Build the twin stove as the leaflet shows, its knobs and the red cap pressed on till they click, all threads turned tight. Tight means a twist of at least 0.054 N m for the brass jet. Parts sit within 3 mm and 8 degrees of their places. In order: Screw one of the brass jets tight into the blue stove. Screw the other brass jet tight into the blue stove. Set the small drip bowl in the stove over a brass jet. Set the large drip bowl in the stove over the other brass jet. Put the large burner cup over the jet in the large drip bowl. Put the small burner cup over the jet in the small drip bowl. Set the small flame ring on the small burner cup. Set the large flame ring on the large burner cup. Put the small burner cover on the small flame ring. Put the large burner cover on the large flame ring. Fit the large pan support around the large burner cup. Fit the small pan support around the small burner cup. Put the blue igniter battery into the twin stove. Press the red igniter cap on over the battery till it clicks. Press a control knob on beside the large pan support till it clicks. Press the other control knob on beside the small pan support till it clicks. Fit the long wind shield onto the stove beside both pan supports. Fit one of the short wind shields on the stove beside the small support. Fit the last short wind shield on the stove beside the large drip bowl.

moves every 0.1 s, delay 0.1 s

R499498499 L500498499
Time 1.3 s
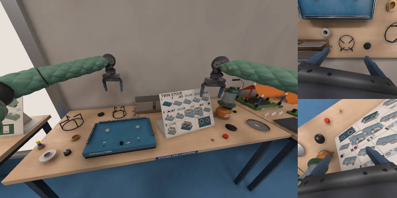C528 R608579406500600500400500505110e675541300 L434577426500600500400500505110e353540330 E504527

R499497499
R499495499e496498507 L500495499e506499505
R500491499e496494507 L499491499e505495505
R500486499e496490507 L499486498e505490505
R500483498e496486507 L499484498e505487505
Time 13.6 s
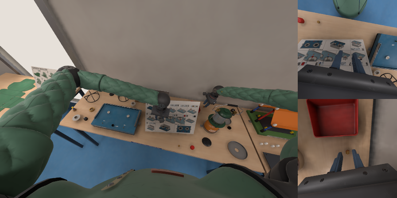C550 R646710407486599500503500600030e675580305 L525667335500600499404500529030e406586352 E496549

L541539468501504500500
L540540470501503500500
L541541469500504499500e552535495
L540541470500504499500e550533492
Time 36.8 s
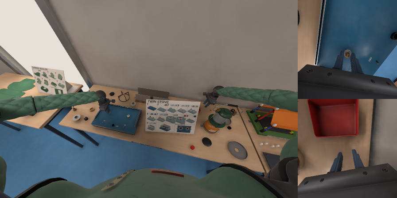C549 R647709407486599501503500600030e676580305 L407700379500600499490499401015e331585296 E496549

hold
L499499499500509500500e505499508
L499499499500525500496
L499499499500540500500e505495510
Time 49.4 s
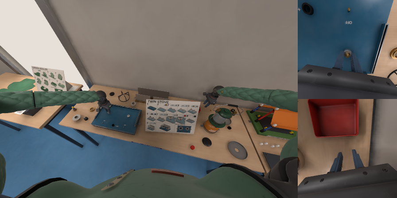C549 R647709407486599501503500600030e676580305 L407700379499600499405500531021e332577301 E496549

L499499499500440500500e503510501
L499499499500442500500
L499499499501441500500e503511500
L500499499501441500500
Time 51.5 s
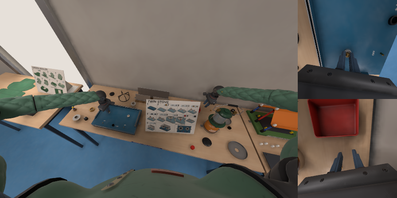C549 R647709407486599501503500600030e677580305 L407700379499600499453499412012e331584297 E496549

L500500498500559500500
L500499498500559500500e506494511
L500499498499557500500
L500499498499558500500e507494512
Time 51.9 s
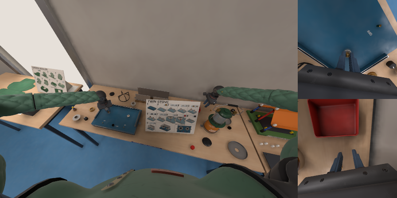C549 R647709407486599501503500600030e677580305 L407700379499600500403499475012e331580299 E496549

L500500498499558499500
L499500498500559499500e507493512
L499500498500558500500
L499500498500558500500
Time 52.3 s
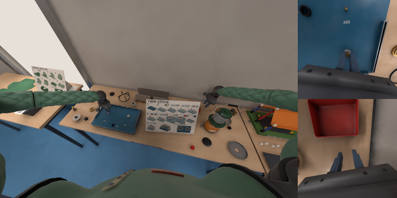C549 R647709407486599501503500600030e677580305 L407700379500600500416500554012e332576301 E496549

L499499498500558500500e507495511
L499499498500557500500
L499500498500557500500e508494512
L499500498500559500500
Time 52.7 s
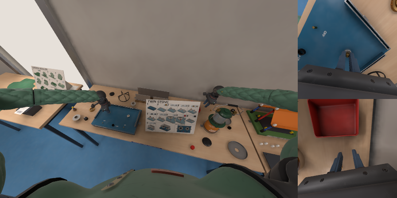C549 R647709407486599500503500600030e676580305 L407700379500600500493500600012e333572304 E496549

L499500498500558500500
L499500499500558500500e508495512
L499500499499557500500
L500500499500558500500
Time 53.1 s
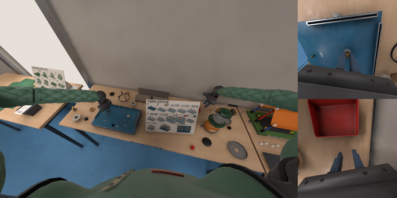C549 R647709407486599501503500600030e676580305 L406700379500600500561500579012e334570306 E496549

L500500499500556500500e508495511
L499500499500551500500
L500499499500544499500e503508502
L500499499500531499500
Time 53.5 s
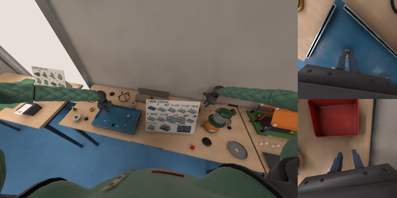C549 R647709407486599501503500600030e676580305 L407700379499600499600501505012e335568308 E496549

L499499499500521500500
L500499499500515500500
L500499499500513500500
L500499499500510499500
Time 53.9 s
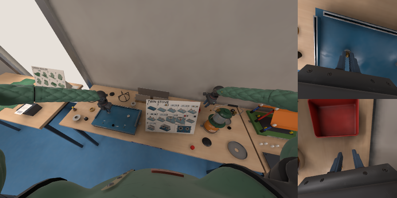C549 R647709407486599501503500600030e677580305 L407700379499600499597501475012e335569307 E496549

L500499499500507499500
L500499499500505500500
L500499499500505500500
L500499499500505500500
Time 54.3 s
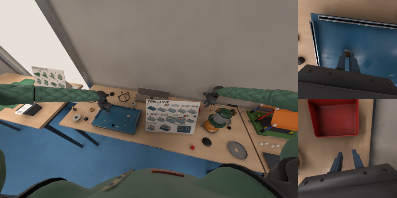C549 R647709407486599501503500600030e676580305 L407700379499600499594500466012e335569307 E496549

L500499499501505499500
L500499499501505499500
L500499499500505500500
L500499499500504500500
